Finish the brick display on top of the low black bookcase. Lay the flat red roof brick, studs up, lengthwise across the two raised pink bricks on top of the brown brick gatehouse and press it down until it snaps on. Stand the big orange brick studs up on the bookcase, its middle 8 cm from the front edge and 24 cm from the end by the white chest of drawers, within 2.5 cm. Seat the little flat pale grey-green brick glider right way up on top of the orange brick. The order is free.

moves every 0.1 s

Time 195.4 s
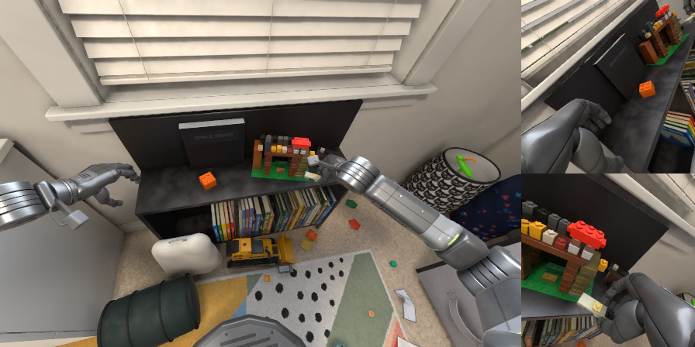C552 R563637351489599511528492596017t515530624i523563625m506562626r491540558l479540552e620596267 L420628327510597524464526411057t514489624i521418625m504418625r487417621l472415609e376548234

R450493481500498500500r499501499l500501499e477515515
R449494490500498500500e470516522
R447494497499498500500e462516525
R446495500499498500500t500513496r500502499l500501499e457515526
R446495502500497500500e455511525
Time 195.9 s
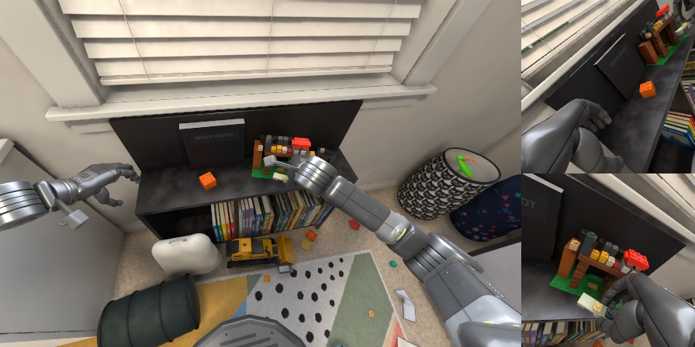C552 R535633348489599510525493597017t515530624i523563625m506562626r490542556l478542551e603606277 L420628327510597524464526411057t514489624i521418625m504418625r487417621l472415609e377548234

R446497502e454509524
R447496503500498501500e453505523
R447497504500498501500e453503520
R447499505501498500500e453500518
R447501505501497500500
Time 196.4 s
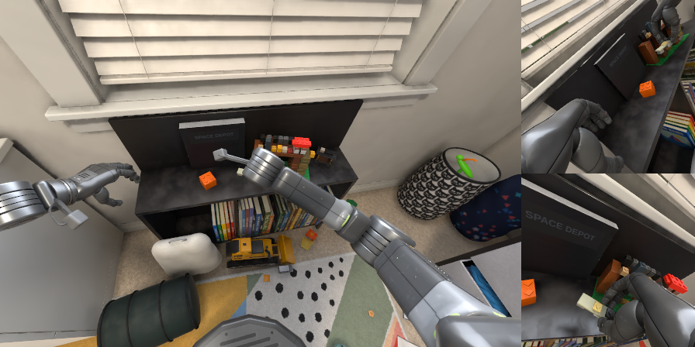C552 R506631350488599510521493598017t514530624i523563625m506562626r490543556l478542550e578609287 L420628327510597524464526411057t514489624i521418625m504418625r487417621l472415609e377548234

R448504505500497500500
R451506506500497501500
R455507507501497501500
R461508506
R468506505500498500500e471489506
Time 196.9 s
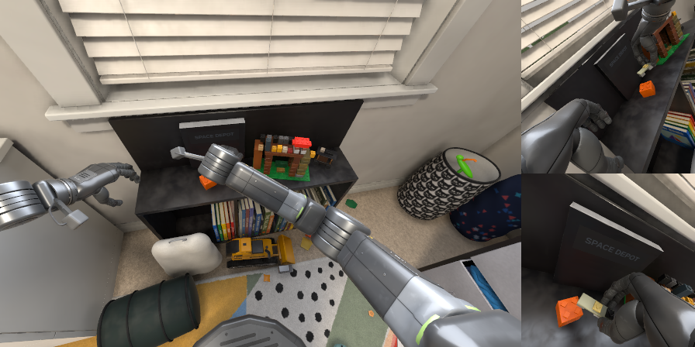C552 R481635353488599509516493598017t514530624i523563625m506562626r490543556l478542550e556607290 L421628327510597524464526411057t514489624i521418625m504418625r487417621l472415609e377548234

R475506504500498500500
R481504504
R489503501500499501500
hold
hold
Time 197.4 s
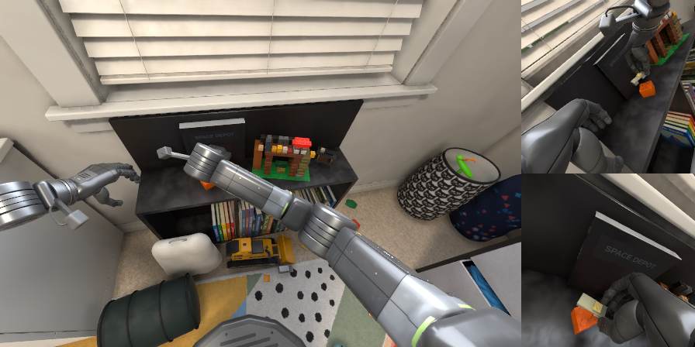C552 R474636354487599508514493599017t514530624i523562625m506562626r490543556l478542550e548605291 L421628327510597524464526411057t514489624i521418625m504418625r487417621l472415609e377548234

hold
hold
hold
R502506502500498500500
R502511504500496500500
R502513503500495500500
